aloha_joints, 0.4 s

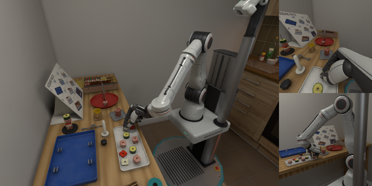R joints -25 7 125 -78 76 148, 562 8 881, 52 -12 -85, -18 -98 3, 0, tips 23 53 177, 23 80 179, 9 62 95, -14 57 84, -30 57 76. Torso joints 397. Base. Camera 768 667 1481, -36 -80 -48, -91 40 0
[-0.431, 0.124, 2.181, -1.359, 1.326, 2.583, 0.00, 0.023, 0.053, 0.177, 0.023, 0.080, 0.179, 0.009, 0.062, 0.095, -0.014, 0.057, 0.084, -0.030, 0.057, 0.076, 0.397, 0.000, 0.000, 0.000]

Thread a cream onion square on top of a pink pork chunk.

[-0.429, 0.097, 2.171, -1.351, 1.350, 2.533, 0.00, 0.022, 0.065, 0.173, 0.024, 0.066, 0.174, 0.009, 0.063, 0.090, -0.015, 0.060, 0.081, -0.030, 0.058, 0.073, 0.397, 0.000, 0.000, 0.000]
